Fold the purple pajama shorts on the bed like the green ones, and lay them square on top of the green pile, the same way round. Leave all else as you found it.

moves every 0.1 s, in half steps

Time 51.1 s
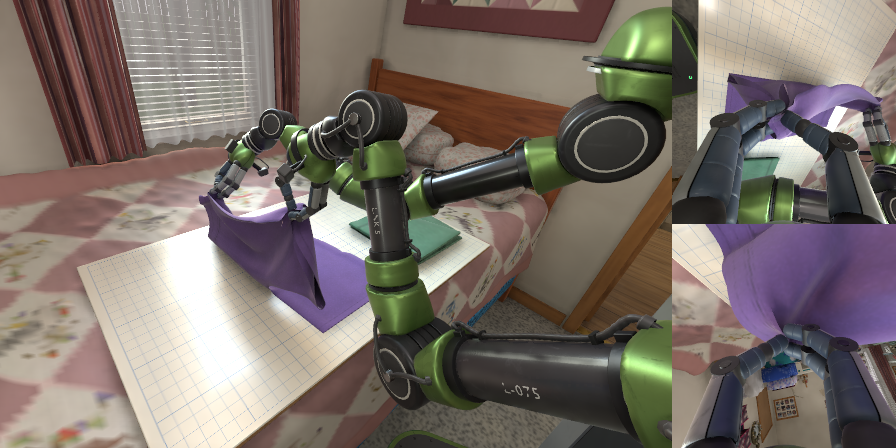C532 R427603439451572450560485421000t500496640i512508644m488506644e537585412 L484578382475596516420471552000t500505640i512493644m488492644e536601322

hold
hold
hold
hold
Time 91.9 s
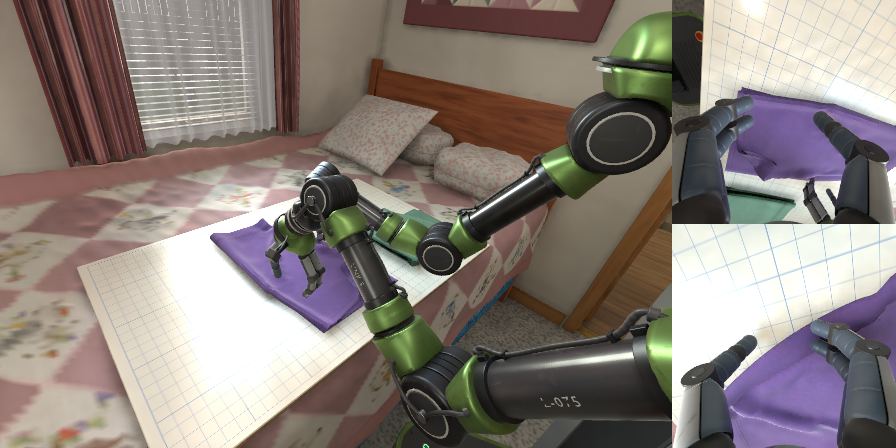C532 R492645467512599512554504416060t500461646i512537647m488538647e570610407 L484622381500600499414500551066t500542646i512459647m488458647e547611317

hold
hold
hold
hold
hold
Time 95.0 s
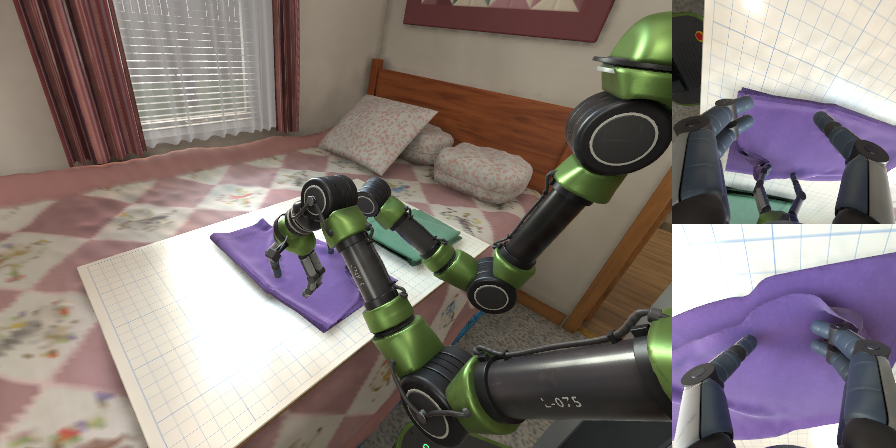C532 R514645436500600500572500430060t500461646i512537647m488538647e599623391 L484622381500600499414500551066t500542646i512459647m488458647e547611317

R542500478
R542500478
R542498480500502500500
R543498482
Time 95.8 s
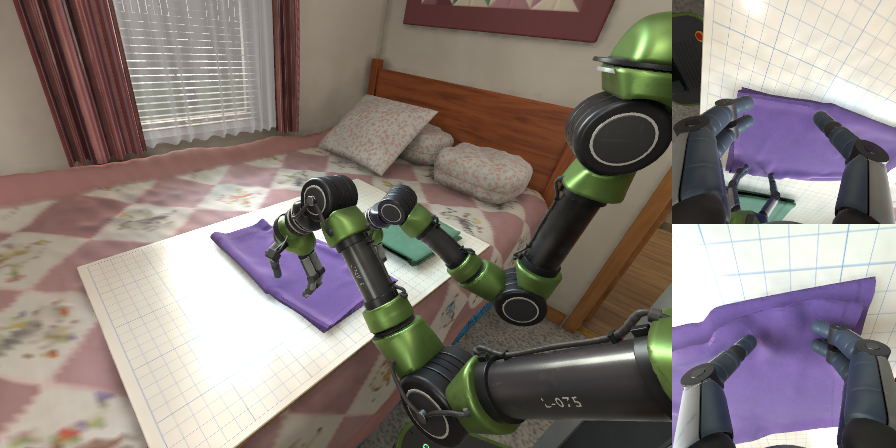C532 R529645430500600500571500429060t500460646i512537647m488538647e613624385 L484622381500600499414500551066t500542646i512459647m488458647e547611317

R548498486
R551498488
R551498490
R553500489500502500500t500502500
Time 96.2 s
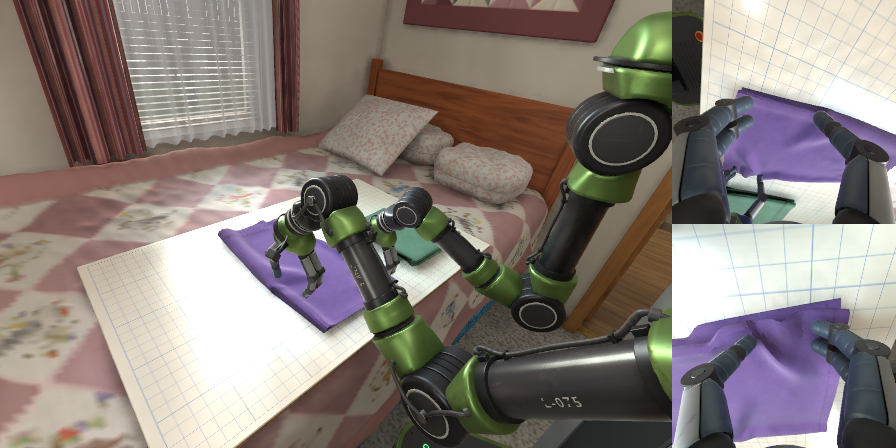C532 R537645428500600500570500429060t500460646i512537647m488538647e621624381 L484622381500600499414500551066t500542646i512459647m488458647e547611317

R553500489
R551498490
R547498491
R541500492499502498500
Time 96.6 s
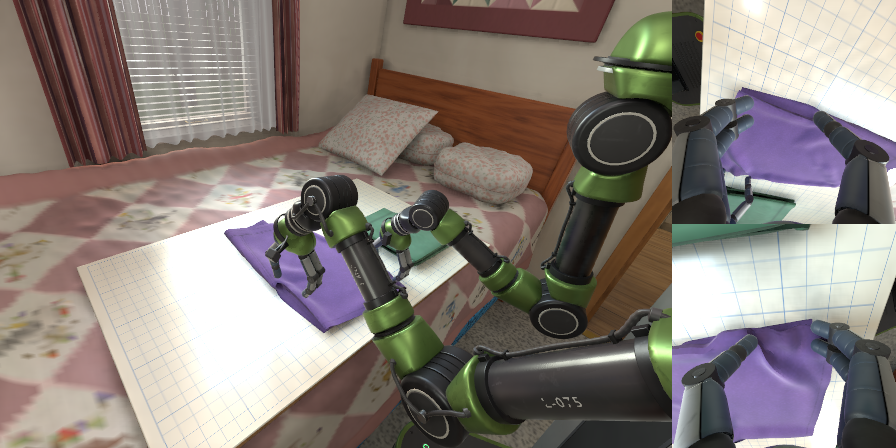C532 R546645426499600500570501428059t500462646i512537647m488538647e629622376 L484622381500600499414500551066t500542646i512459647m488458647e547611317

R536500494
R528498496
R518498497t500500499
hold
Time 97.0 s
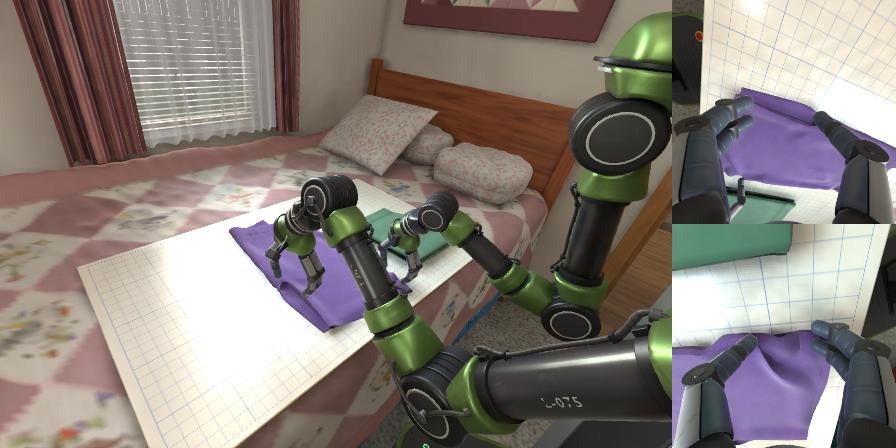C532 R551645425500600500569500428059t500461646i512537647m488538647e633621373 L484622381500600499414500551066t500542646i512459647m488458647e547611317

hold
Rt500501500
Rt500500501
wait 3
R500500500
hold
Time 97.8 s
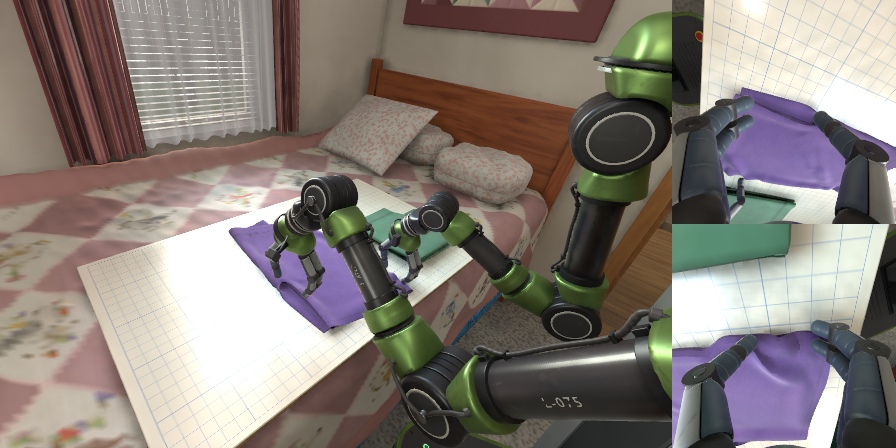C532 R551645425500600500569500428059t500461646i512537647m488538647e633621373 L484622381500600499414500551066t500542646i512459647m488458647e547611317

hold
hold
R501492498
R499486498
R500478500500502500500
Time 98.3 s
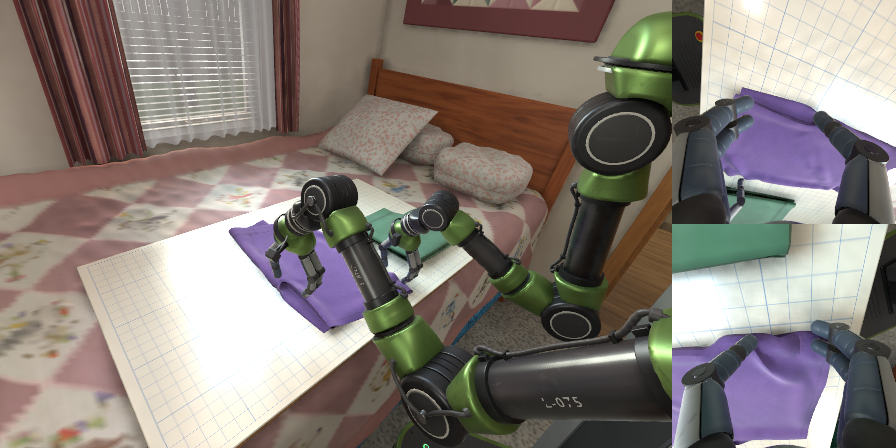C532 R551644425500600500569500428059t500461646i512537647m488538647e633622374 L484622381500600499414500551066t500542646i512459647m488458647e547611317

R499472502
R495466505501504502500
R491462507
R486460508500504500500
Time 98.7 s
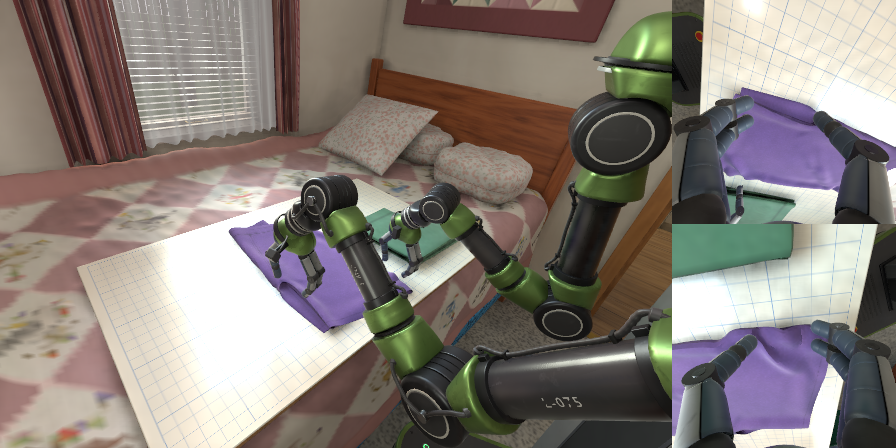C532 R550639426500600500568500426059t500461646i512537647m488538647e629622375 L484622381500600499414500551066t500542646i512459647m488458647e547611317

R480460512
R475460515500504500500
R472462518500504500500
R468462519500504500500
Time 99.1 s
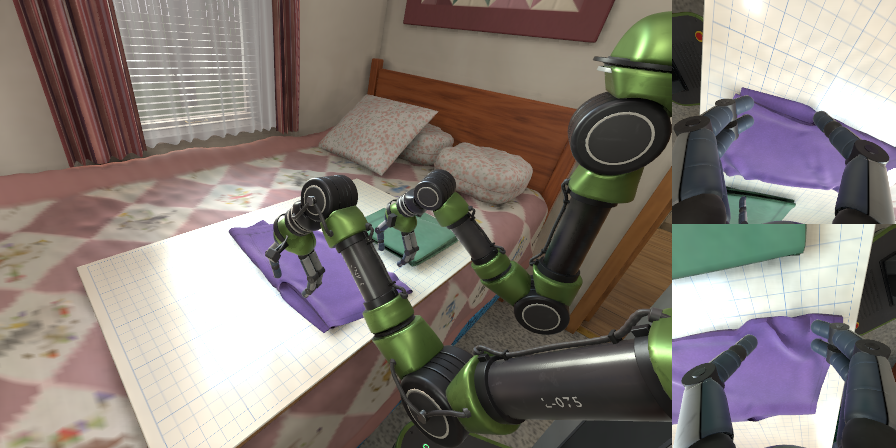C532 R546632429500600500566500425059t500461646i512537647m488538647e621624380 L484622381500600499414500551066t500542646i512459647m488458647e547611317

R465464522500504500500
R459464524500504500500
R456466527500504500500
R450468529502504499500
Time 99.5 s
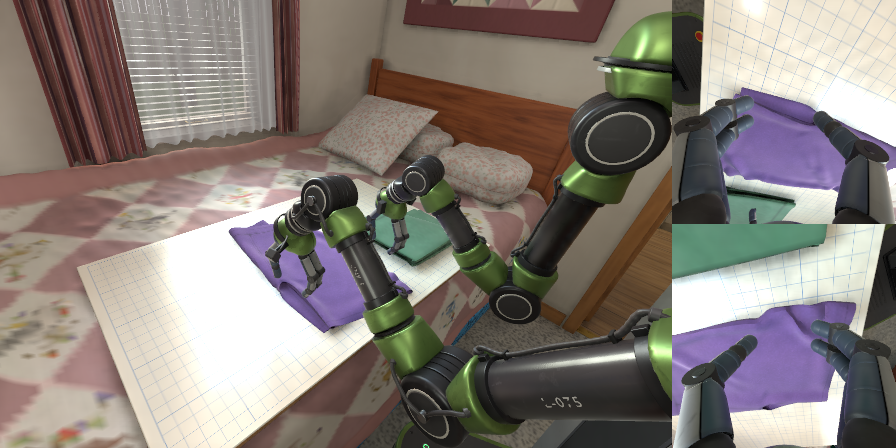C532 R539626434500600500564500423059t500461646i512537647m488538647e609624387 L484622381500600499414500551066t500542646i512459647m488458647e547611317

R447470532502504499500
R440470536500504500500
R436472537500504500500
R432474540
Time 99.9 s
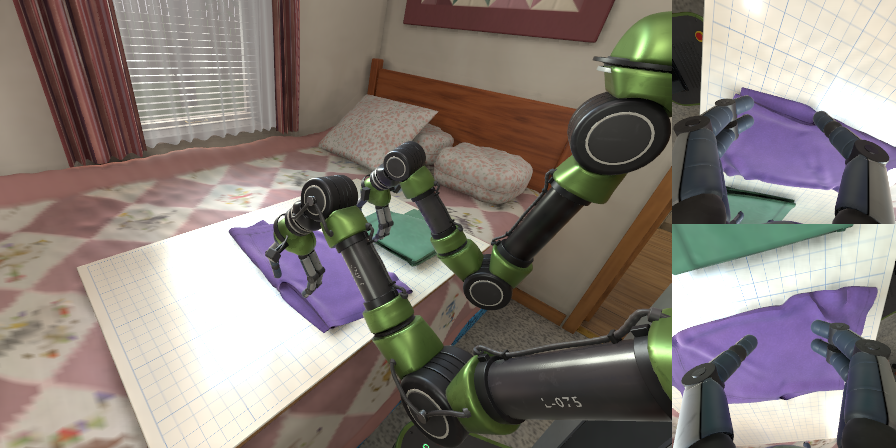C532 R528621440500600500562499422059t500461646i512537647m488538647e596622394 L484622381500600499414500551066t500542646i512459647m488458647e547611317

R429476541501504502500
R423476545501504502500
R418478548501504502500
R414478549502504501500
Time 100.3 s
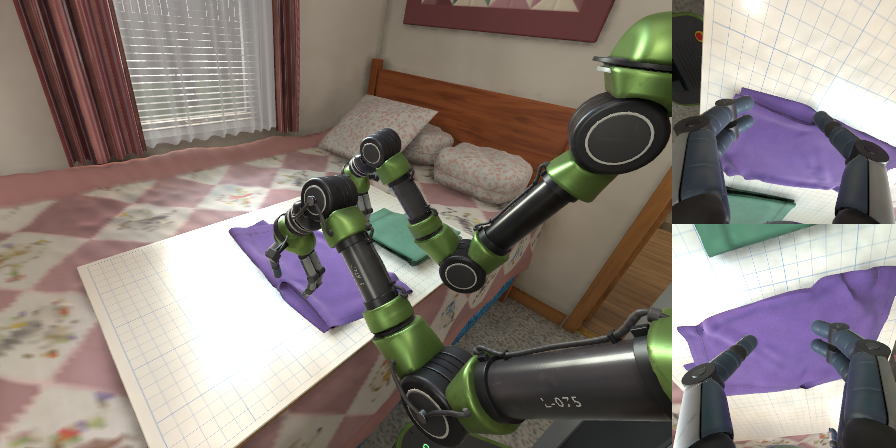C532 R515617448500600499560499420059t500461646i512537647m488538647e583617402 L484622381500600499414500551066t500542646i512459647m488458647e547611317

R411480552502504501500
R408482551501504502500
R409484553501504502500
R416486549
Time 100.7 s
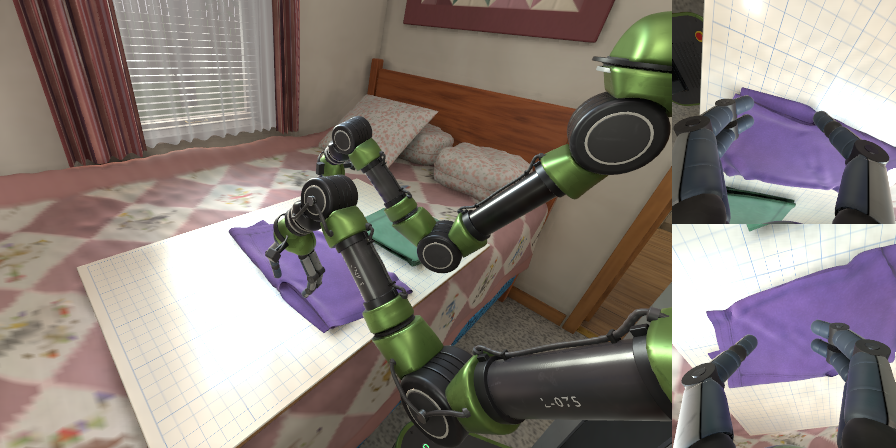C532 R498614458500600499558499419059t500461646i512537647m488538647e569609409 L484622381500600499414500551066t500542646i512459647m488458647e547611317

R425488542502502501500
R439492534502502501500
R451494526501502502500
R471496516501502502500
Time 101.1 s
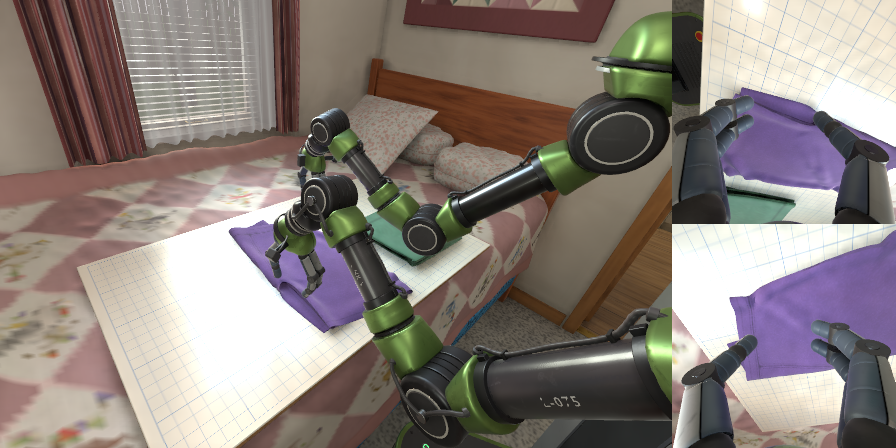C532 R486613465500600500557500418059t500461646i512537647m488538647e561602414 L484622381500600499414500551066t500542646i512459647m488458647e547611317

hold
hold
hold
hold
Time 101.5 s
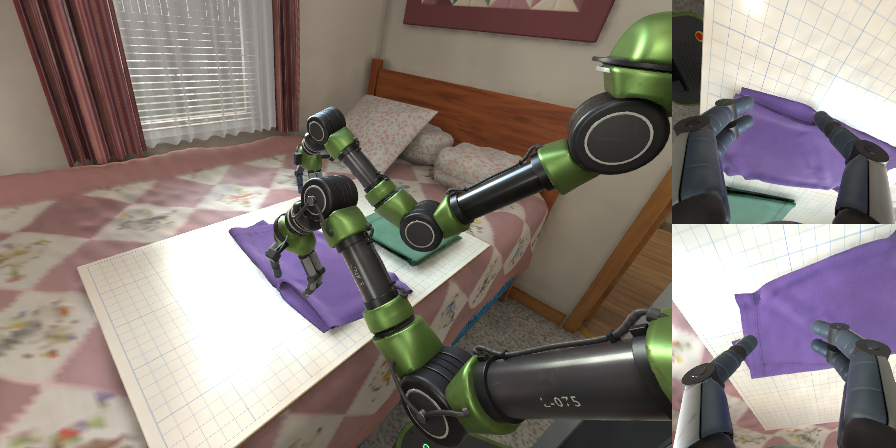C532 R485613466500600500557500418059t500461646i512537647m488538647e560601415 L484622381500600499414500551066t500542646i512459647m488458647e547611317

hold
R491500490t500499500i500502500m500501500
R483502484t500496500i500504500m500504500
R472506475i500504500
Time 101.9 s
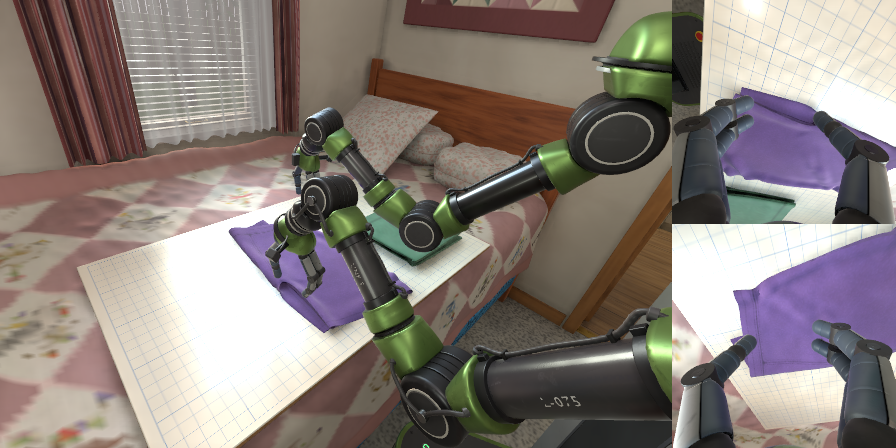C532 R483613465500600500557500418063t500459646i512540647m488539647e559600414 L484622381500600499414500551066t500542646i512459647m488458647e547611317

R465510471t500496500i500504500m500504500
R459516466500502500500t500496500i500505500m500505500
R457520466t500496500
R459522466t500494500i500506500m500506500
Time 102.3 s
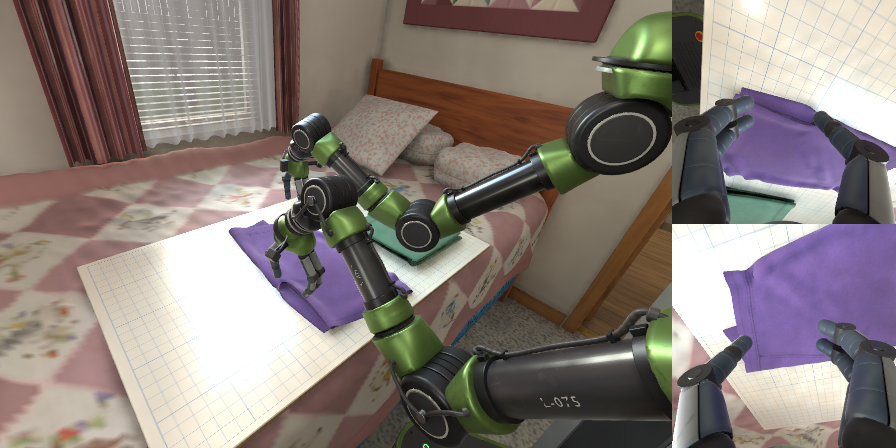C532 R475617459500600500556500417073t500455646i512544647m488544647e556599412 L484622381500600499414500551066t500542646i512459647m488458647e547611317

R462526467t500496500i500504500m500504500
R465530471t500494500i500506500m500506500
R467534472500502500500
R470536475t500494500i500506500m500506500
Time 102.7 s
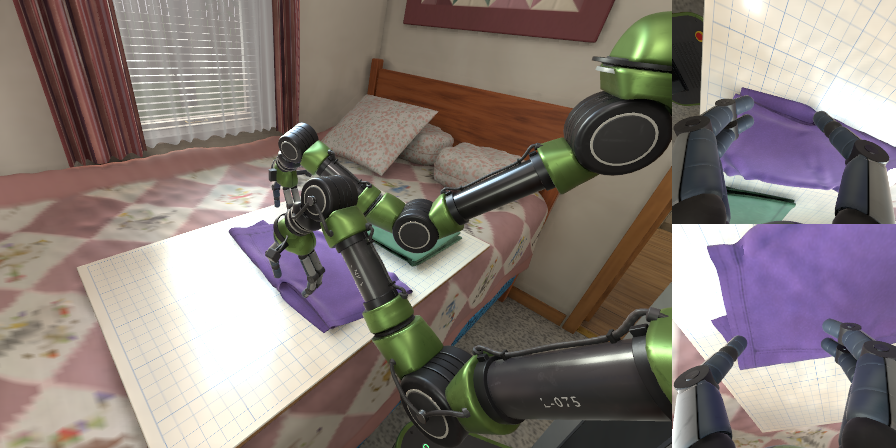C532 R469622455500600500556500417083t500449646i512550647m488550647e553598409 L484622381500600499414500551066t500542646i512459647m488458647e547611317

R473538477
R476542480t500494500i500506500m500506500
R478544481500502500500m500505500
R481548485t500494500i500506500m500506500
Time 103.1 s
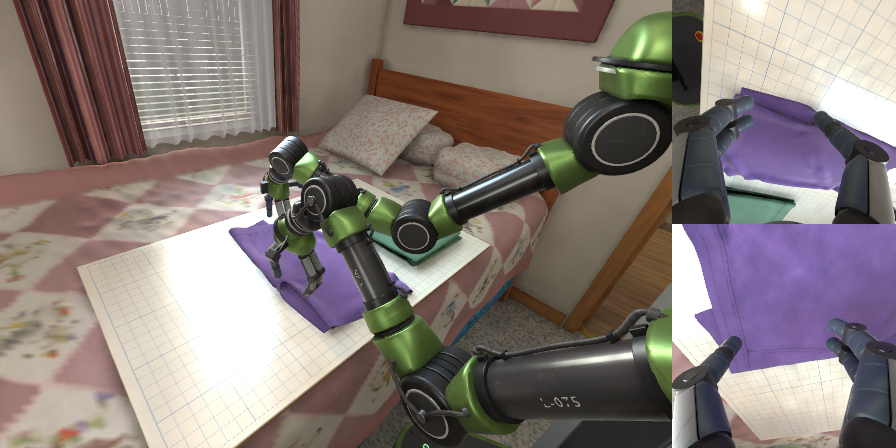C532 R464631451501600499555499416097t500443646i512556647m488556647e552597407 L484622381500600499414500551066t500542646i512459647m488458647e547611317

R484550486i500505500m500505500
R488552489t500494500i500506500m500506500
R491550490501502502500i500505500m500505500
R496542493t500496500
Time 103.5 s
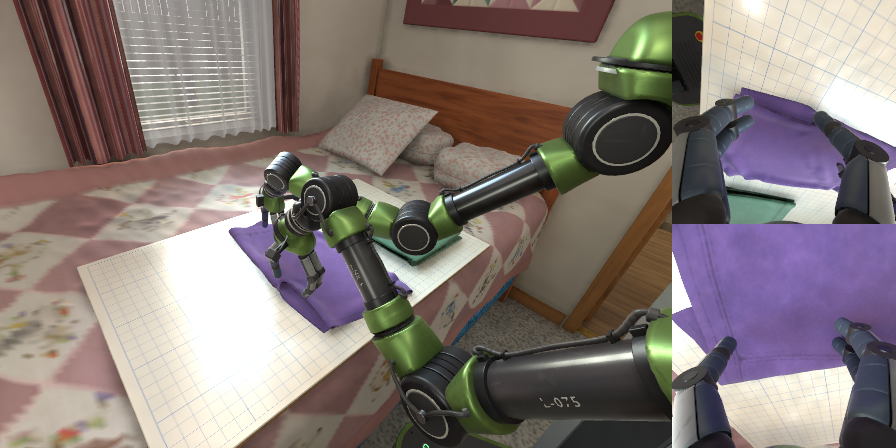C532 R462640450501600499554499416109t500436646i512563647m488563647e552597406 L484622381500600499414500551066t500542646i512459647m488458647e547611317

R498532494
R499518498
hold
hold
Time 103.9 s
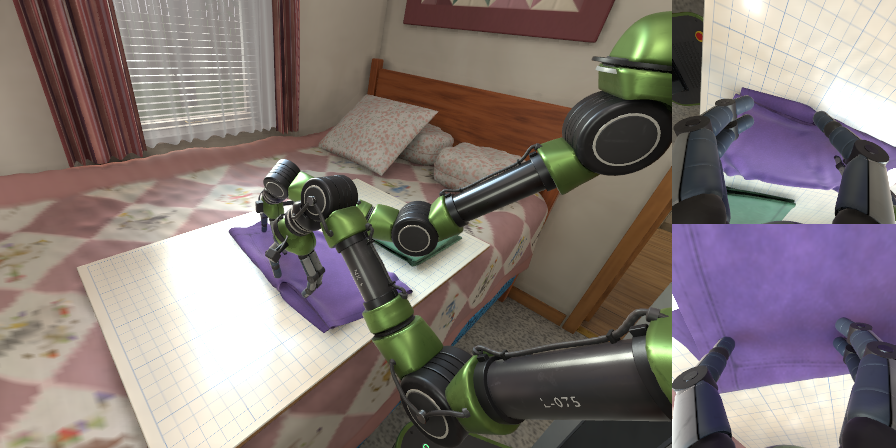C532 R461644449500600500554500416112t500435646i512563647m488563647e552597406 L484622381500600499414500551066t500542646i512459647m488458647e547611317

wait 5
R503496497
hold
hold
hold
hold
R502500499
hold
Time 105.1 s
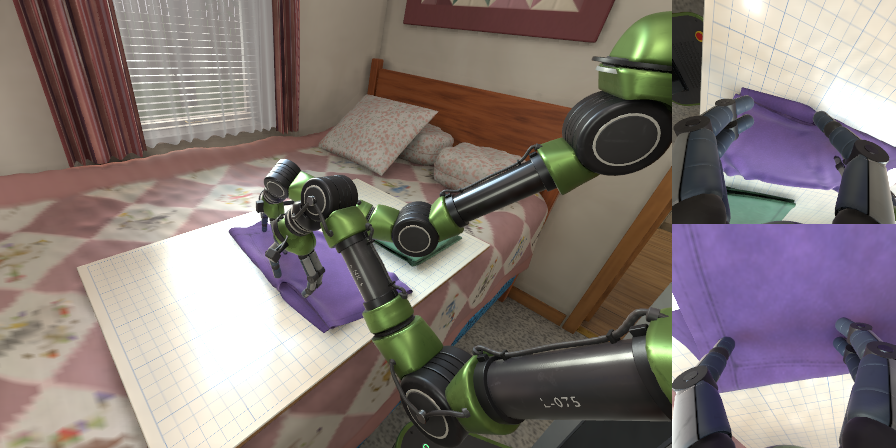C532 R461643449500600500554500416112t500435646i512563647m488563647e552598406 L484622381500600499414500551066t500542646i512459647m488458647e547611317

R501500498
R501500498
R501502498
hold
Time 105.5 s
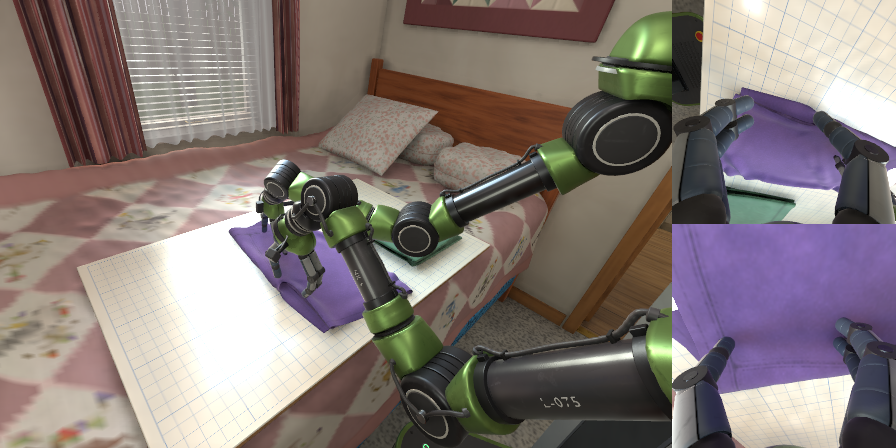C532 R461644449500600500554500416112t500435646i512563647m488563647e552598406 L484622381500600499414500551066t500542646i512459647m488458647e547611317

hold
R502500499
hold
hold
hold
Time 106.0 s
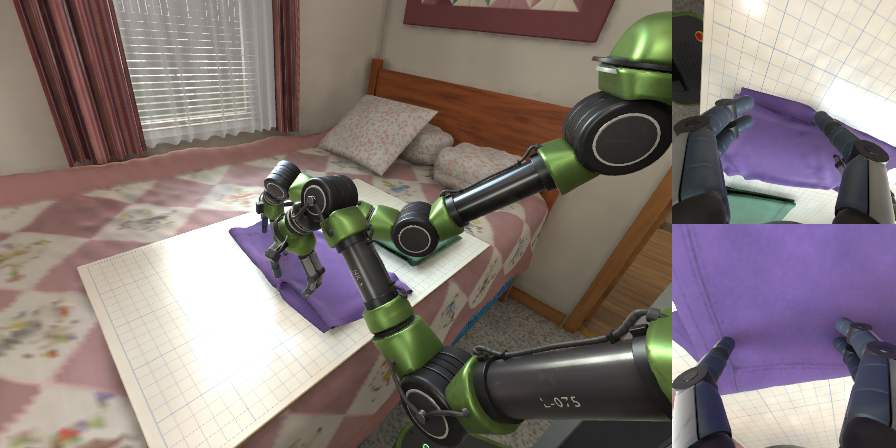C532 R461644449500600500554500416112t500435646i512563647m488563647e552598406 L484622381500600499414500551066t500542646i512459647m488458647e547611317

R501498498
hold
R501500498
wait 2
R501500498
hold
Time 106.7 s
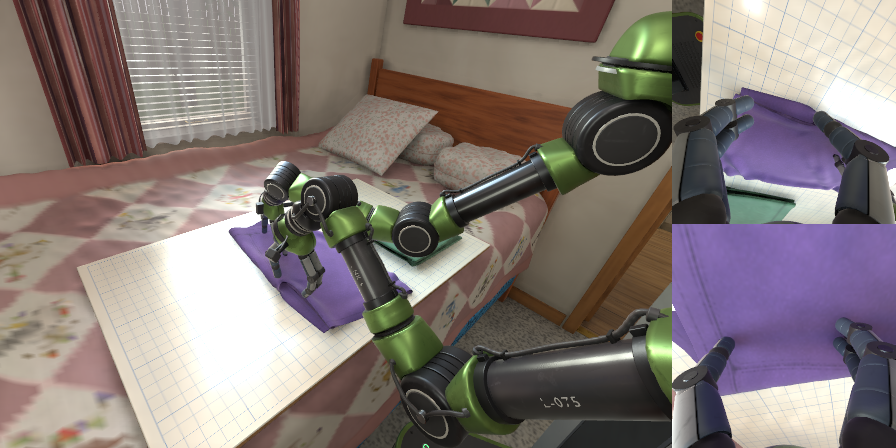C532 R461645449500600500554500416112t500435646i512563647m488563647e552598406 L484622381500600499414500551066t500542646i512459647m488458647e547611317

R501500498
R502500499
hold
R502500499
R501500498
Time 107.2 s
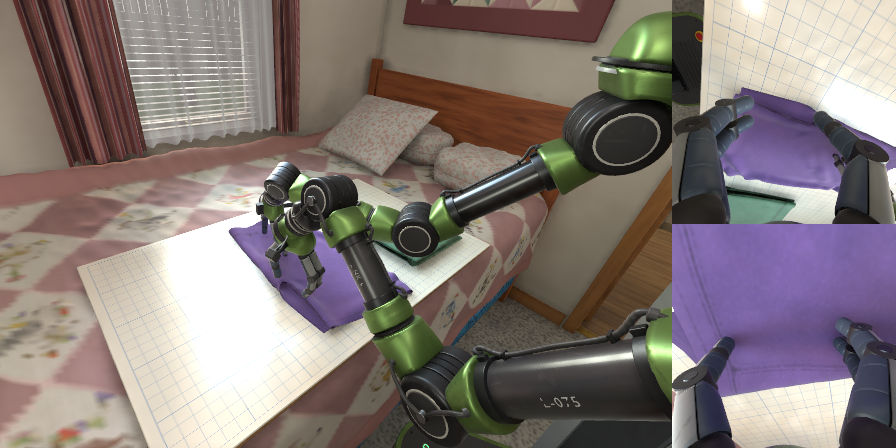C532 R461645449500600500554500416112t500435646i512563647m488563647e552598406 L484622381500600499414500551066t500542646i512459647m488458647e547611317

R501502498
hold
hold
R500500500
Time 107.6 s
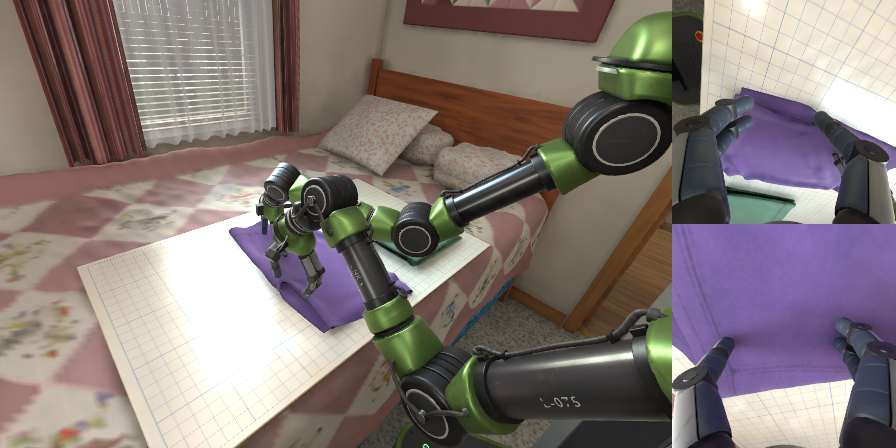C532 R461646449500600500554500416112t500435646i512563647m488563647e552598406 L484622381500600499414500551066t500542646i512459647m488458647e547611317

hold
R502500499
hold
R501500498
hold
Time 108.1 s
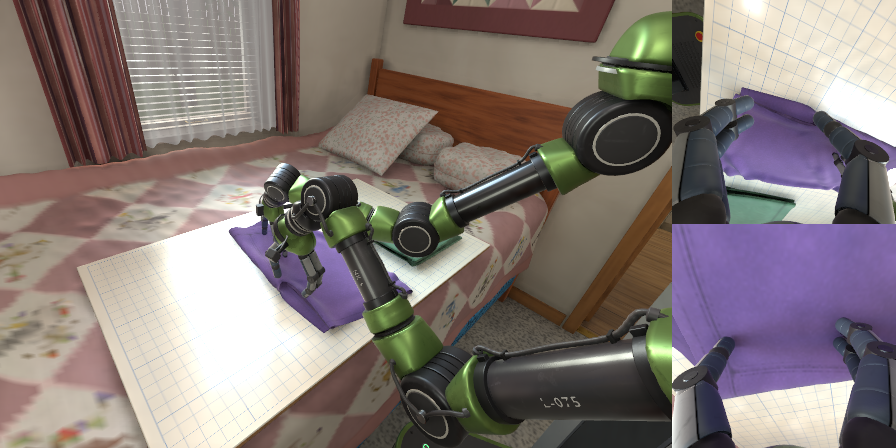C532 R461646449500600500554500416112t500435646i512563647m488564647e552598406 L484622381500600499414500551066t500542646i512459647m488458647e547611317

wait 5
R501500498
hold
hold
R499500498
R495500497499498498500t500500499
R490500494499496498500
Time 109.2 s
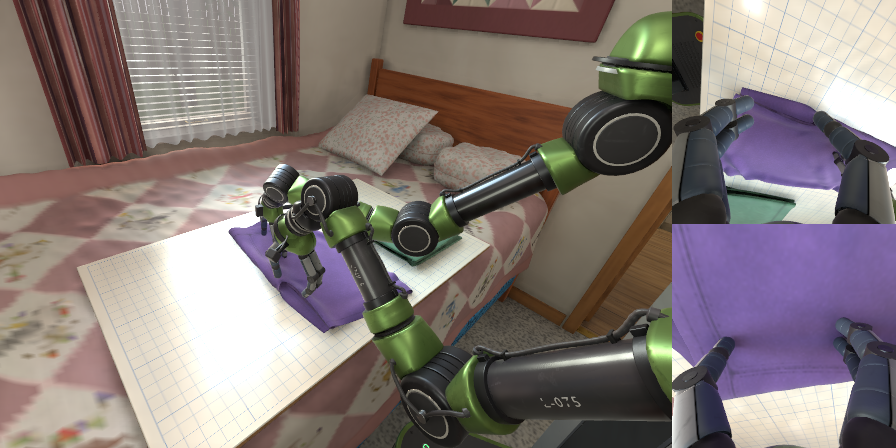C532 R461647449501600500554499416112t500435646i512564647m488564647e552597406 L484622381500600499414500551066t500542646i512459647m488458647e547611317

R488498493
R487498491500496500500
R490498493500496500500
R490500493500496500500
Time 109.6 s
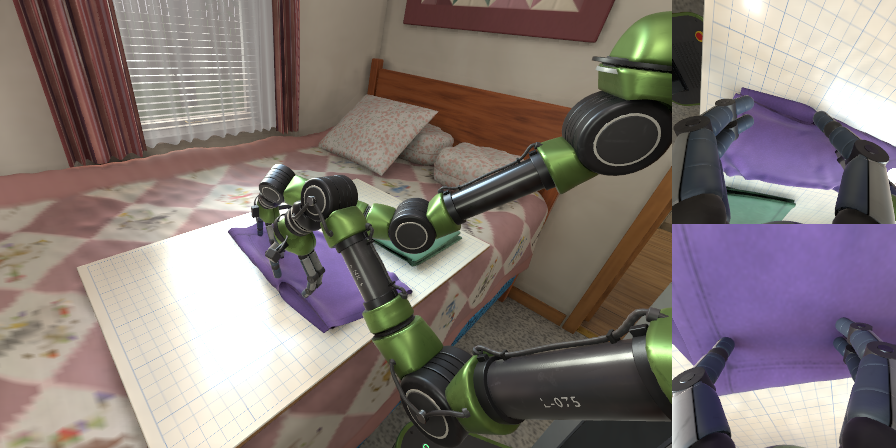C532 R458647448501600499556499417112t500435645i512564647m488564647e550596406 L484622381500600499414500551066t500542646i512459647m488458647e547611317

R490500493500496500500
R488500493500496500500
R488500493500496500500t500500501
R488498493500496500500
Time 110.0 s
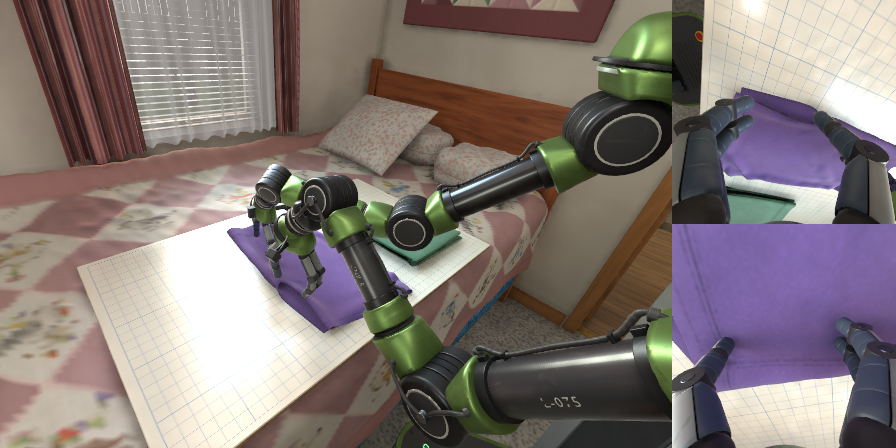C532 R456647447501600500558499419112t500435645i512564647m488564647e548594406 L484622381500600500414500551066t500542646i512459647m488458647e547611317

R489498491500496500500i500501499
R489500491500496500500m500501499
R487500491500496500500
R488500493500496500500t500501500
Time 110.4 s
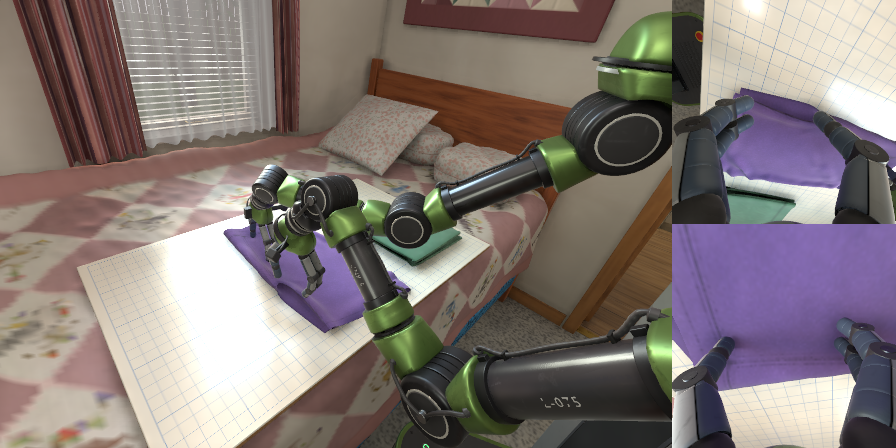C532 R454647446501600500560499420113t500435646i512564646m488564646e546592406 L484622381500600499414500551066t500542646i512459647m488458647e547611317

R487498491500496500500
hold
Rm500499501
R499500498498498501500
